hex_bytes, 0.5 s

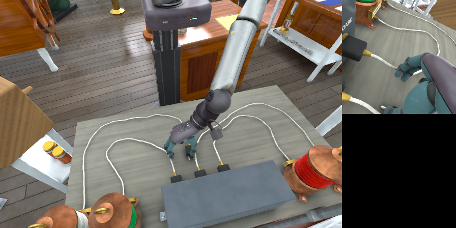R 18 584 277, 2 97 -24, -100 0 -8, 55, tips 15 12 124, 24 82 125, 6 82 125, -10 40 66, -22 39 59. Base. Camera 1477, -3 78 62, 100 4 0

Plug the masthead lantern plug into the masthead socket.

7B46568478008008006D1800800800800800800800800800800800800800800800800800800
